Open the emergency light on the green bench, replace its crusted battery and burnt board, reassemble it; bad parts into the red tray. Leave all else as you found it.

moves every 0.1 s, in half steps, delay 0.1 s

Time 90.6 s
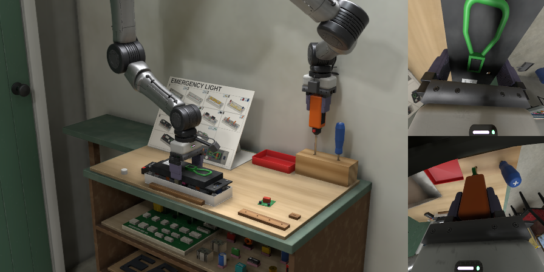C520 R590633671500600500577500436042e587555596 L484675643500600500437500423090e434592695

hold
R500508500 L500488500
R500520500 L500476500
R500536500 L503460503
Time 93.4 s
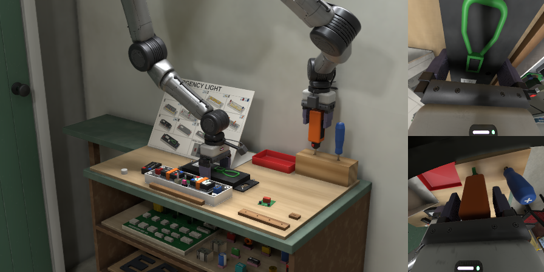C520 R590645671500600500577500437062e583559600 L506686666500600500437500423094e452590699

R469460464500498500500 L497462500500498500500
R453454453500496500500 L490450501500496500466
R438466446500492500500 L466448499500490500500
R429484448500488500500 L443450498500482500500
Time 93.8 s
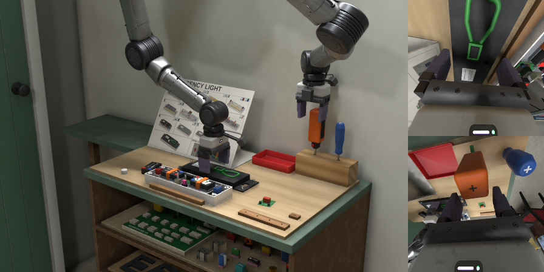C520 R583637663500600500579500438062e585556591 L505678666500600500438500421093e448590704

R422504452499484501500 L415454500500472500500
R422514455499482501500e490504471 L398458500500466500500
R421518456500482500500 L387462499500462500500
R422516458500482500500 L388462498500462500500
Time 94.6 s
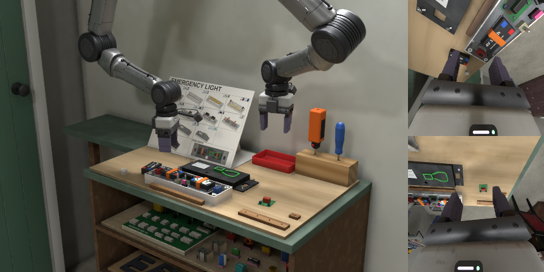C520 R551641644500600500591500459062e580559576 L466661665500600500479500402060e408585711

R428518464500480500500e482516492 L479494501
R429518468500478500500 L492498500500498500500
R433518475500478500500
R431518477499476501500
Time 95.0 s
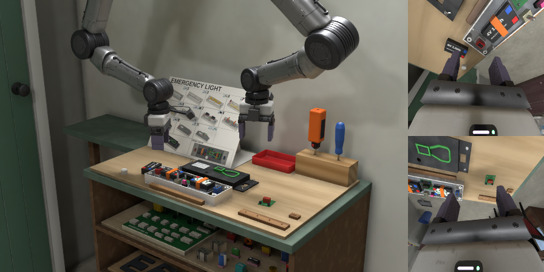C520 R536645636501600500597500474080e575562574 L462660665500600500484500401060e402583711

R433518478499476501500
R436518478500476500500
R433518478500476500500
R433518478500476500500
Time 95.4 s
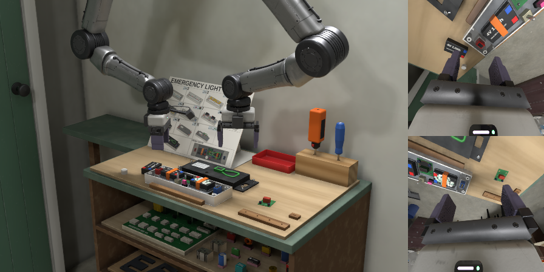C520 R520649630500600500600500493094e568569575 L462660665500600500484500401060e401583711

R434520480500476500500e474524513
R433520478500476500500e473524515
R434518480500476500500e470524515
R433518478500478500500e467524512
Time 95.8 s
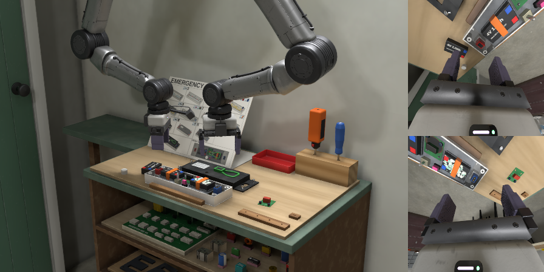C520 R508653627500600500600500509094e564573577 L462660665500600500484500401060e401583711

R436518478500478500500
R441516481500480500500
R457512486499484501500
R472508491499490501500
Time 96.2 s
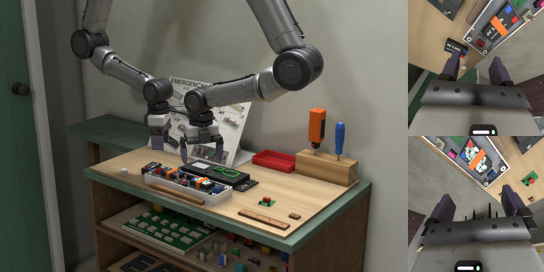C520 R494657622500600500597500525094e556578579 L462660665500600500484500401060e402583711

R489502497500494500500 L503500500
R496500498
hold
R500500500
hold
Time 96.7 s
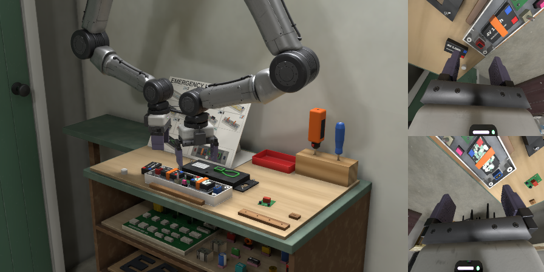C520 R492657621500600500596500528094e555579579 L462660665500600500484500401060e402583711

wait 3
B500498496
B501493484
B503487467
B504481450
B505476438
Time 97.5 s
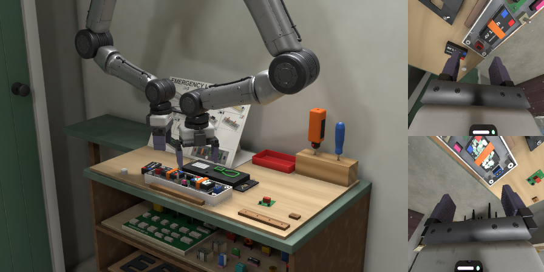C520 R494657618500600500598500522094e553579569 L467660663500600500478500403060e412583713

B507473432
B508474432
B509477437
B508481447
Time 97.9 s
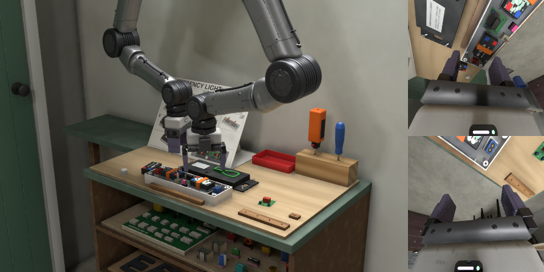C520 R499657607500600500600500505094e549579552 L479660657500600500462500408060e431583715

B506486463
B504493480
hold
hold
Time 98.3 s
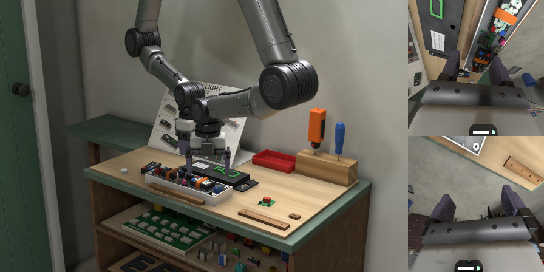C520 R501657600500600500600500493094e545579540 L488660652500600500451500413060e447583716

hold
hold
hold
hold
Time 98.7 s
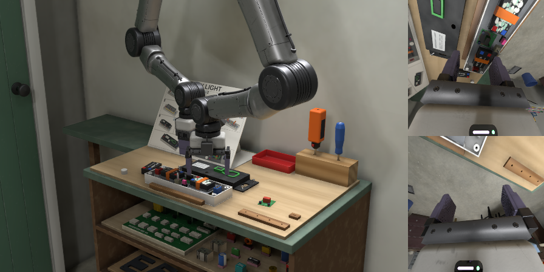C520 R501657601500600500600500493094e545579540 L487660652500600500451500413060e446583716

R500500500500498500465 L500500500500498500460
R501504510500490500500 L499502499493492498460
R502508523500478500500 L495502494484480498460
R501514542500460500500 L492504491473464495500
R502520558500442500500 L491506487462450492500
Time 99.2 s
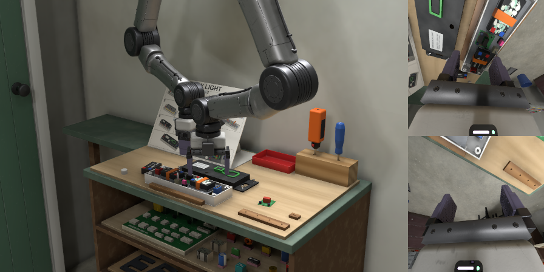C520 R501658604500600500600500504081e547581546 L487660651502600493460494409058e442581717

R502524572500430500500e531514600 L489506486455440493460
R503526577500424500500e532508610 L489506486452436493460
R505526575500424500500e526502607 L491504484451434491465
R504524565500432500500e518498595 L491504484452436490500
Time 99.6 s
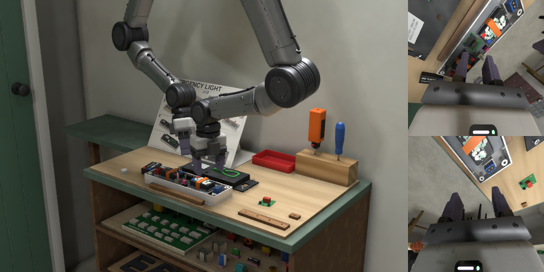C520 R501663619500600500585500553059e552582567 L485661648517592465500465406021e431576717

R501516548500450500500 L492504486451436491500
R502510531500468500500 L492504488451436491500
L492502488452438490500
R500502503500496500500 L492502488458442490500
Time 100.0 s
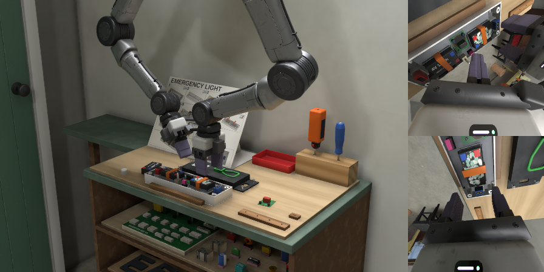C520 R502667628500600500565500576059e553582577 L483662646539577450532438428000e422573713

L496500493468456492500
L499500496479470495500
L500500500490486498500
hold
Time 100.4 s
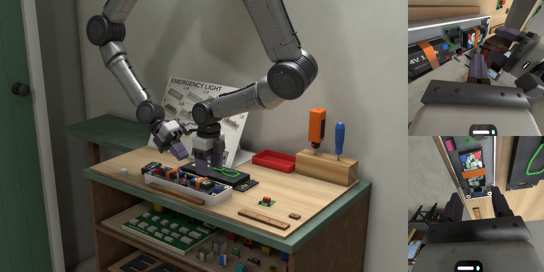C520 R502667628500600500563500578059e553582578 L482662644561562450547421460000e417572705

L500500500500500500500
hold
hold
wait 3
R496510504504500504500 L503504497
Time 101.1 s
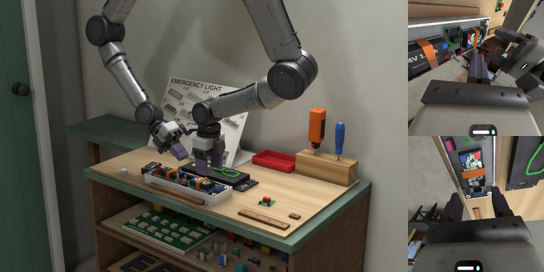C520 R502667628500600500563500577059e553582578 L482662644561562450548421461000e417572705

R490520510507500510500 L509508495
R485534514509500513500 L514516489
R484542515511500512500 L519522485
R487544509508500509500 L520524481
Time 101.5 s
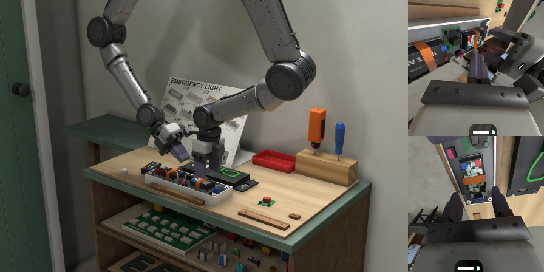C520 R499672630494600505563500577059e550583578 L484665643561562450548421461000e420574702

R496538504 L520526481
R499528501 L523528481
R499518501 L523526481
L520524481
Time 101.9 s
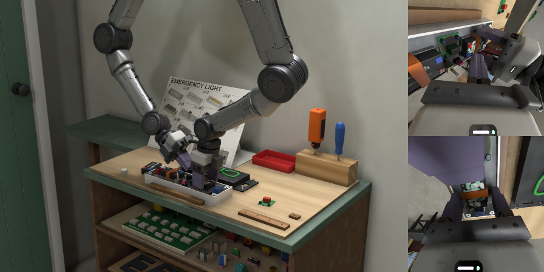C520 R498679631491599508563500577059e547585579 L488670639561562450548421461000e424578699

R500502500 L519522485
L514518489
L509514495
L501512499
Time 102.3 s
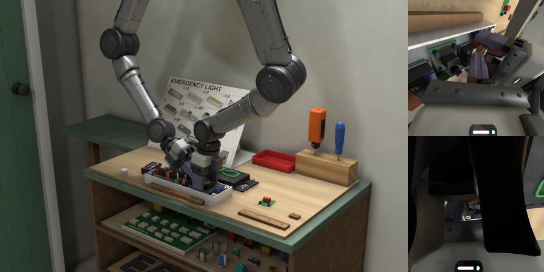C520 R498680631491599508563500577059e547585580 L492674636561562450548421461000e430581696

hold
R501500499500500500460 L500508500
R500500500500500500460
R500500500500500500460
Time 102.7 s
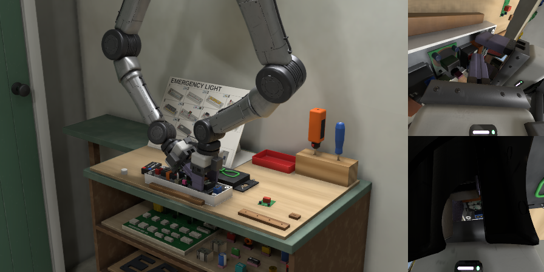C520 R498680631491599508563500577059e547585580 L493675636561561450547421461000e431582695

hold
R501500499500500500460
R501500499500500500460
R501500499500500500490
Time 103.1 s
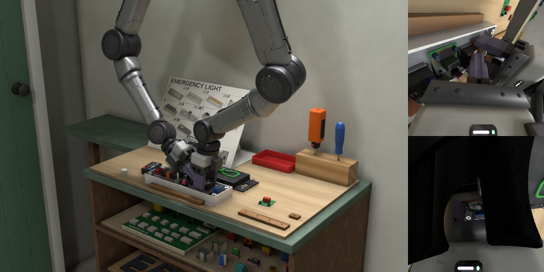C520 R498680631491599508563500577046e547585580 L493675636561561450547421461000e431582695

R501500499500500500490
R501498499500500500490
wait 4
R501496499 L500510500
R501494499 L500512500
R501490499 L500514500
R501486499 L500516500
R501484499 L499516501
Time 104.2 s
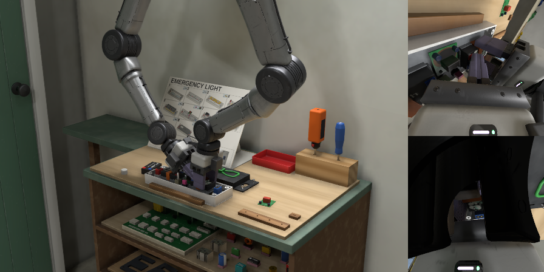C520 R498679631491599508563500577046e547585579 L493675635562561450547420462000e431582695

R500494500
hold
R500498500
hold
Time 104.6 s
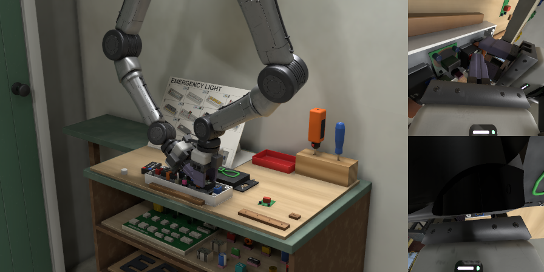C520 R498678631491599508563500577046e548584579 L493675635562560450547420462000e431582695

hold
R500496497 L499512501
R500490497 L497504503
R503480497e517494498 L491488508
R507470493e524490494 L483472514504502504500
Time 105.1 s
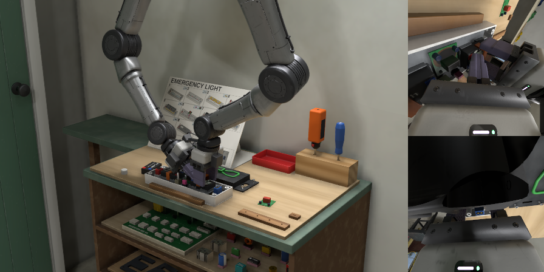C520 R498677631491599508563500577046e548584578 L493675635562561450547420461000e431582695

R516462479 L477458516511510506500
R530460458 L475458518522520512540
R546468438 L483472511540536520540
R558478421 L490488504554548529540e491496487
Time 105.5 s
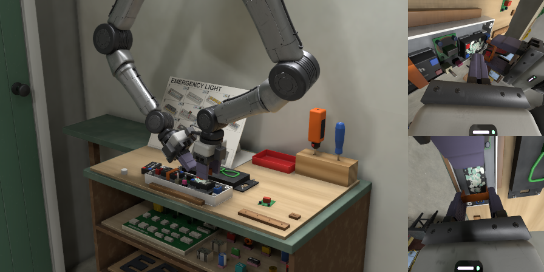C520 R501669627491599508563500577046e555581573 L488668639554568451548427452000e422577699

R564492407 L500500497564556533540
R567500404 L504504499568562535540
R565504406 L507504499564566530534
R565504406e518460411 L509502497556572524500
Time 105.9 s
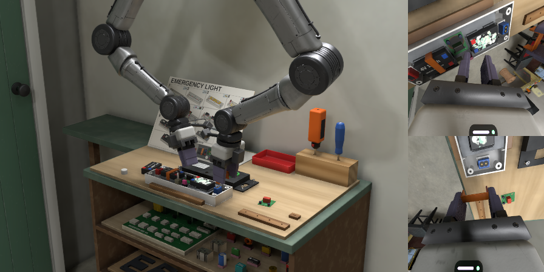C520 R514666609491599508563500577046e565574557 L487667639520594472533467412029e424579695

R567504404e514456413 L513502493542582515500
R564504404 L516500488527588508500
R564504413 L517500489513588502500
R555504421 L516500488504580502500
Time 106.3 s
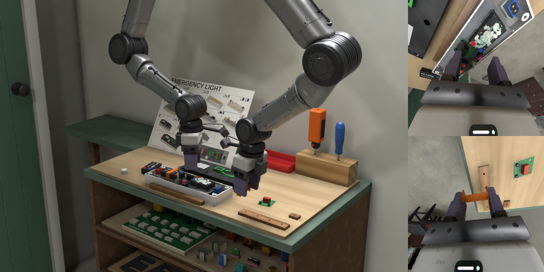C520 R528667589491599508563500577046e569564540 L489667638500600498480498402054e438586693

R541502442e496472452 L510500490501560501500
R527502461 L509500495500538500500
R510502482 L501502499500518500500
hold
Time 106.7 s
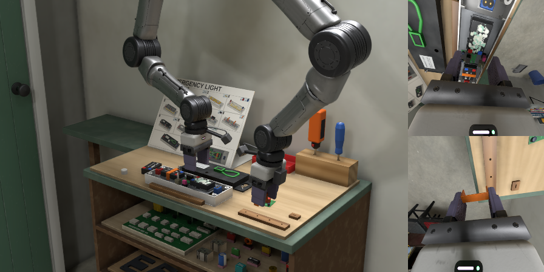C520 R538667576490599508563500577046e569558530 L492666636500600500439500421054e447588696

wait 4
R499500501
hold
hold
hold
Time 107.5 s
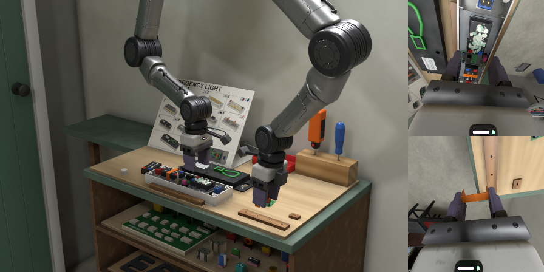C520 R538668576491599508563500577046e569558530 L492667636500600500437500422054e448588696

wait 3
L503504497
L507512493
L513522488
L517528486
L516534488
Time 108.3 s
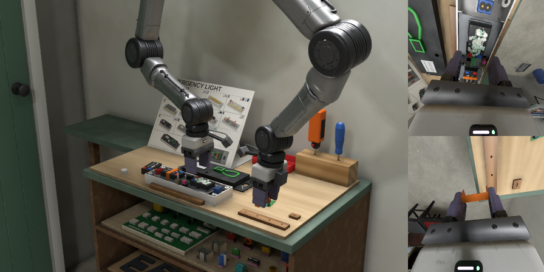C520 R538668576491599508563500577046e569558530 L493669635500600500437500422054e450589694

L513536491
L506536495
L501532499
L500524500
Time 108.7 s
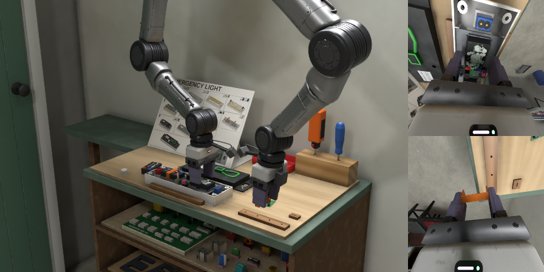C520 R538668576491599508563500577046e569558530 L496677633500600500437500422054e454590690

L500516500
hold
hold
hold
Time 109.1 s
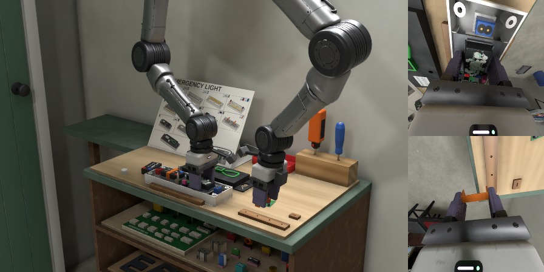C520 R538668576491599508563500577046e569558530 L496680633500600501437500422054e455590688

L500500500500500500460
L500500500500500500460
L500500500500500500460
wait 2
L500500500500500500460
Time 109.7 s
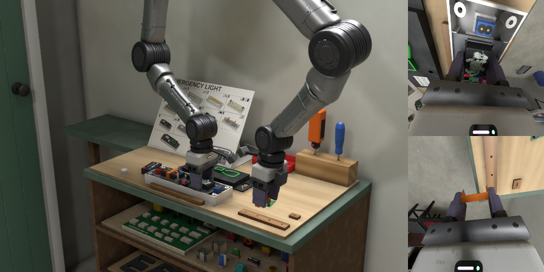C520 R538668576491599508563500577046e569558530 L496680633500600500437500422042e455590688

L500500500500500500490
L500500500500500500490
L500500500500500500490
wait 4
L500496500
L500488500
L500470500
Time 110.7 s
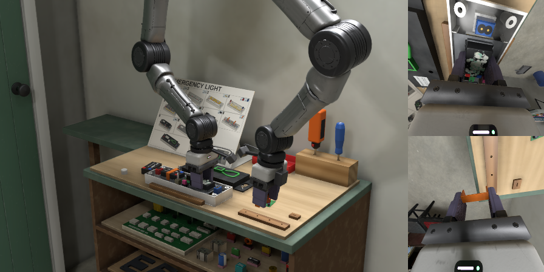C520 R538668576491599508563500577046e569558530 L496680633500600500437500422039e455590688

L503456503e489496524
L514446512500492500500e491496528
L527448526500480500500
L549462547499462501500
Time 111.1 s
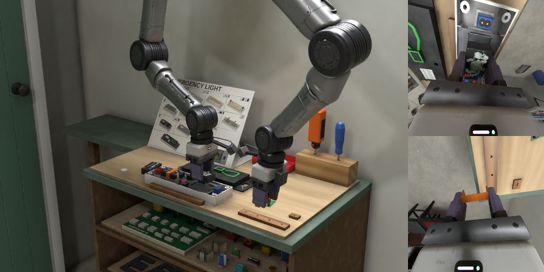C520 R538668576491599508563500577046e569558530 L497672634500600500439500421039e453590692

L569480564500448500500
L584490578500438500500
L588494582501434499500
L589496583501434499500
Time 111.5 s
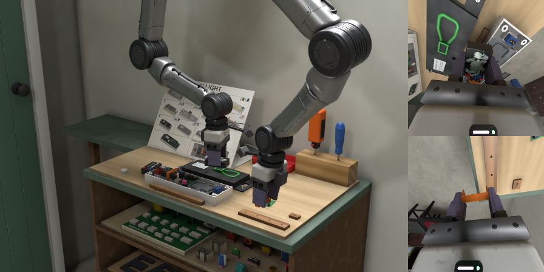C520 R538668576491599508563500577046e569558530 L510666646500600500469500405039e453589696

L589496583506434497500
L591496585511434495500e541506494
L588496585516434493500
L591496588520434492500
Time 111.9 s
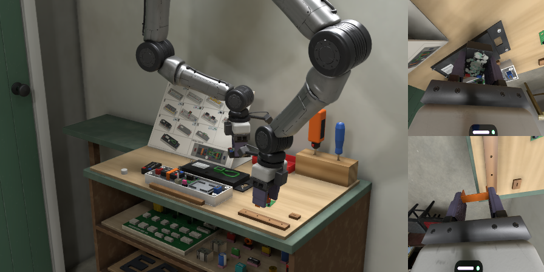C520 R538668576491599508563500577046e569558530 L531666666501600505523505403039e462591695

L589496586523434492500
L585496582524436494500
L577494576521442494500
L558496558516458496500
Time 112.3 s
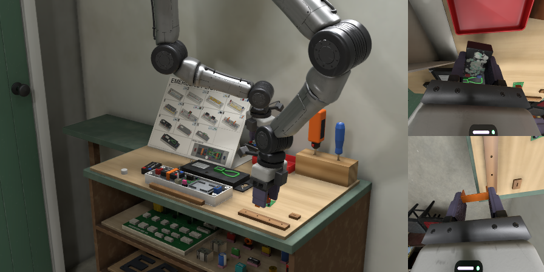C520 R538668576491599508563500577046e569558530 L546665682500598519561515422039e472591691

L537496537511472498500
L518498516506486497500
hold
hold
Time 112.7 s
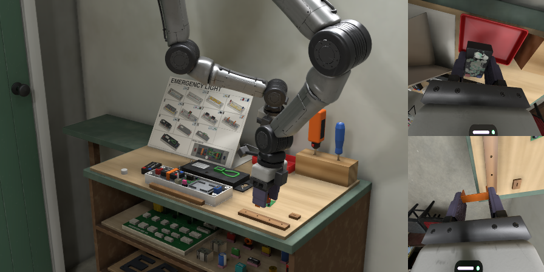C520 R538668576491599508563500577046e569558530 L555664691497596527578519440039e481591690

hold
hold
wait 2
L503510506500504503500
L507522510500506503500
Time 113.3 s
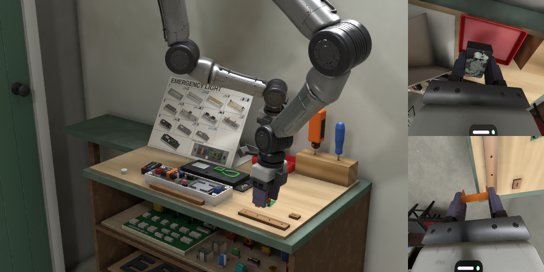C520 R538668576491599508563500577046e569558530 L555665691497596527577519440039e482591690

L512538516500510503500
L511550517500510503500
L508556514500508503500
L504556507500506500500
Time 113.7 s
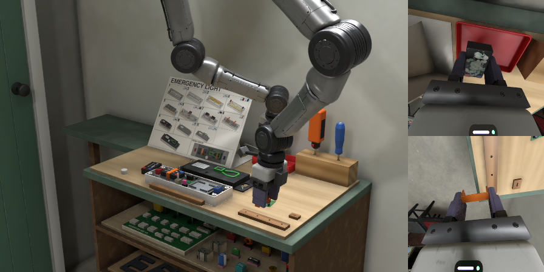C520 R538668576491599508563500577046e569558530 L557674695496596527573521435039e489590690

L501546501
L501532499
L500518500
L500510500500500500510
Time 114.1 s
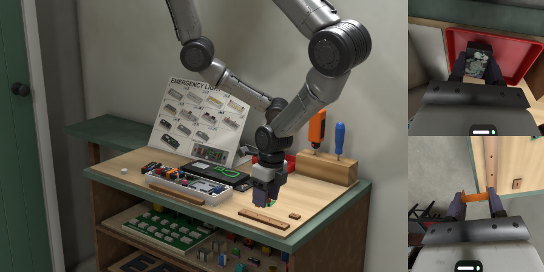C520 R538668576491599508563500577046e569558530 L558682695497596527572521433039e494589689

L500504500500500500508
hold
L500500500
hold
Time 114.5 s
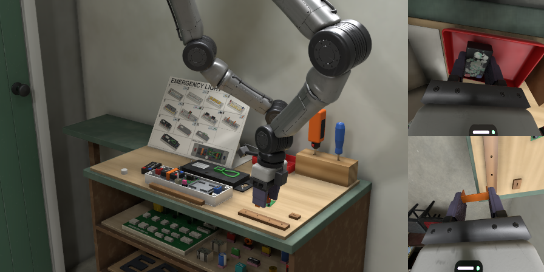C520 R538668576491599508563500577046e569558530 L558683695497596527572521433047e495588689

hold
hold
hold
L500490500
L499478496
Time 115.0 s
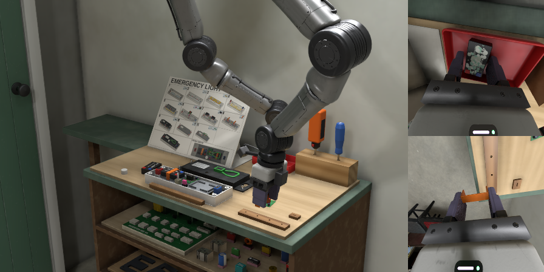C520 R538668576491599508563500577046e569558530 L558683695497596527572521433047e495588689

L497464473499498501500e469508502
L489454447497498500507e461510490
L470456424494498500500e441512478
L443466416492496500500e424512472
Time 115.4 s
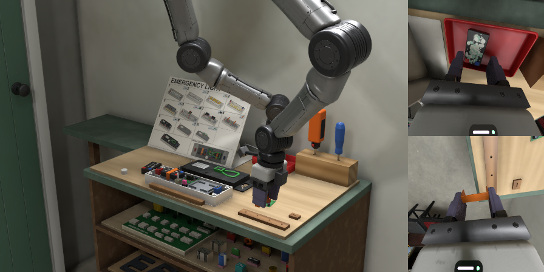C520 R538668576491599508563500577046e570558530 L557676690497596526572520434047e489590688

L416484425487494498500e407510477
L396496439486492497500e392504484
L384502458483490497500e386498495
L381504472483492497500
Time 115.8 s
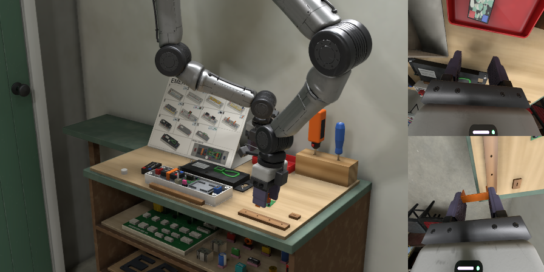C520 R538668576491599508563500577046e570557530 L541672674498598518575514435054e471592684

L382504488483492497500
L381504493483492497500
L380502500484490498500
L378502505489490500500
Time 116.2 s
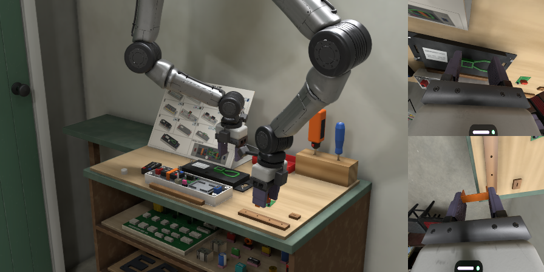C520 R538668576491599508563500577046e570558530 L517672670500600506579504439054e446589685

L379502509494490500500e405460521
L379504512497490500500
L379502515497490500500
L379502515500490500500
